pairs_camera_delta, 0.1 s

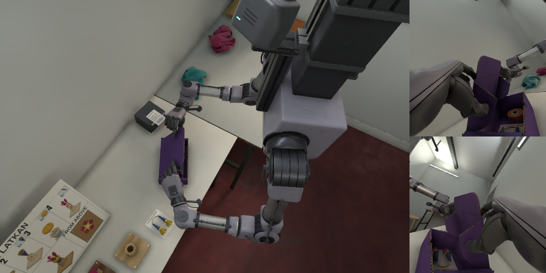R -140 -6 1259, -19 98 3, -25 -2 -97, 34, tips 16 13 124, 24 81 126, 5 43 74, -11 40 66, -27 37 60. L -137 145 1176, -21 -49 85, 26 81 53, 33, tips 16 -14 124, 24 -80 125, 5 -43 75, -11 -40 66, -27 -38 59. Base. Camera 1243, 7 -49 -87

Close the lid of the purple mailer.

R: position x=+11 y=+10 z=+15 rotation rx=-0.3 ry=-9.9 rz=+0.0 grip=-2 thumb thumb_x=+0 thumb_y=+0 thumb_z=+0 index index_x=+0 index_y=-2 index_z=-1 middle middle_x=+0 middle_y=+0 middle_z=+0 ring ring_x=+0 ring_y=+0 ring_z=+0 little little_x=+0 little_y=+0 little_z=+0 | L: position x=+11 y=+8 z=+16 rotation rx=+0.1 ry=-5.4 rz=+8.3 grip=-1 thumb thumb_x=+0 thumb_y=+0 thumb_z=+0 index index_x=+0 index_y=+2 index_z=+0 middle middle_x=+0 middle_y=+0 middle_z=+0 ring ring_x=+0 ring_y=+0 ring_z=+0 little little_x=+0 little_y=+0 little_z=+0 | base forward=+0 left=+0 turn_left=+0.0
